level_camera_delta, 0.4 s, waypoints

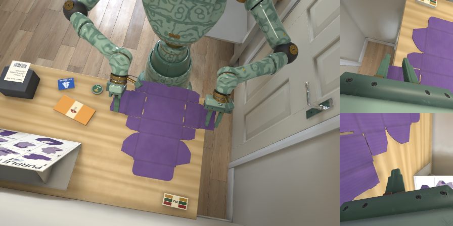R -117 865 366, -9 76 -65, -11 -65 -75, 0. L 289 853 312, -9 79 -60, -99 0 15, 30. Base. Camera 948, 12 92 38, 99 -13 0

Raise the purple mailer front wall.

R497528484499500500500 L494533474491500502471 B500500500
